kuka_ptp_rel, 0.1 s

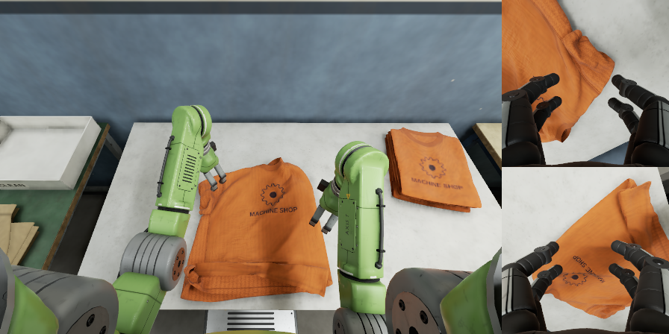R joints 4 -50 78 90 107 162 -42, 348 -216 186, 0 0 -100, -82 57 0, 69, tips 19 -43 147, 18 43 146, -18 43 146, -18 -43 146. L joints -8 -17 73 53 126 140 0, 487 140 157, 0 0 -100, 69 72 0, 70, tips 19 43 147, 18 -43 147, -18 -43 147, -18 42 146. Torso joints 783. Base. Head 0 57. Camera 101 0 816, 54 0 -84, 0 -100 0

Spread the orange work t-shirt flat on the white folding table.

R: PTP_REL {A1 0.00, A2 -0.03, A3 -0.01, A4 0.05, A5 0.00, A6 0.00, A7 0.00}
R: GRIP(69.7)
L: PTP_REL {A1 -0.51, A2 2.83, A3 -2.07, A4 -1.72, A5 1.32, A6 -1.98, A7 -1.90}
L: GRIP(70.2)
